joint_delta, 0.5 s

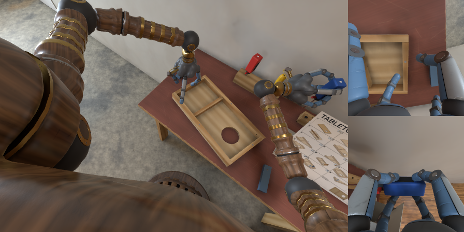R joints 42 31 -73 92 -62 -100 125, 757 -414 281, 41 -91 0, -64 -29 71, 56, tips 0 -38 177, 36 -1 177, -3 38 177, -38 1 177. L joints 42 82 -114 96 78 -67 -19, 673 210 98, 0 0 -100, -23 97 0, 68, tips 0 50 179, 144 0 159, 0 -38 179, -143 0 160. Torso joints 453. Base. Camera 95 26 876, 41 18 -90, 41 -91 0

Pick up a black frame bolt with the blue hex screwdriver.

R455500585397488486549485t499525487i469514483m511465481r535490480 L501500500501500500501484t500486499i502500498m500503499r497500497
